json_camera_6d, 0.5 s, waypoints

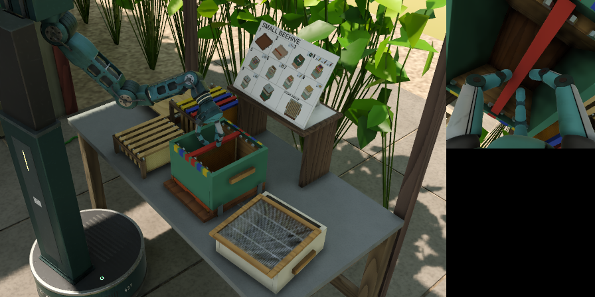R -35 -29 1943, 14 88 45, -61 -28 74, 36, tips 0 -26 153, 23 13 152, -23 13 153. Base. Camera 1360, 1 -80 -61
{"arm": {"position": [-0.035, -0.029, 1.943], "rotation": [-0.777, 0.383, -0.500, -0.614, -0.280, 0.738], "gripper": 0.036, "thumb": [0.000, -0.026, 0.153], "index": [0.023, 0.013, 0.152], "middle": [-0.023, 0.013, 0.153]}, "base": [0.000, 0.000, 0.000]}

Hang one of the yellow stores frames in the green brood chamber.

{"arm": {"position": [-0.048, -0.096, 1.977], "rotation": [-0.777, 0.378, -0.503, -0.615, -0.285, 0.735], "gripper": 0.035, "thumb": [0.000, -0.025, 0.153], "index": [0.023, 0.013, 0.152], "middle": [-0.023, 0.013, 0.153]}, "base": [0.000, 0.000, 0.000]}
